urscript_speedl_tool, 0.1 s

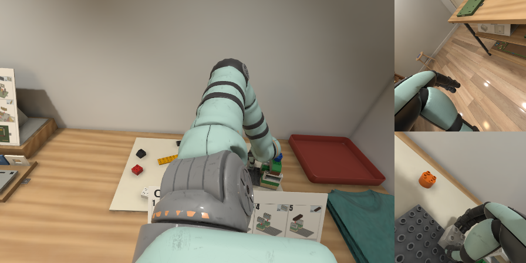R 264 599 556, 1 100 0, 26 0 97, 27, tips 13 20 104, 20 60 105, 5 60 105. L -296 524 -210, 5 100 0, 99 -5 -11, 81, tips 13 10 103, 18 -89 104, 3 -89 105. Base. Head -84 38. Camera 1445, 4 62 78, 100 -7 0

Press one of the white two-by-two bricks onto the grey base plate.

speedl(in_tool([0.008, 0.004, 0.026, 0.00, 0.00, 0.00]), a=5) # right
rq_move(217) # right
set_thumb([0.000, 0.000, 0.000]) # right
set_index([0.000, 0.000, 0.000]) # right
set_middle([0.000, 0.000, 0.000]) # right
speedl(in_tool([0.000, 0.000, 0.000, 0.00, 0.00, 0.00]), a=5) # left
rq_move(0) # left
set_thumb([0.000, 0.000, 0.000]) # left
set_index([0.000, 0.000, 0.000]) # left
set_middle([0.000, 0.000, 0.000]) # left
set_base([0.000, 0.000, 0.00])
set_head([0.00, 0.00])
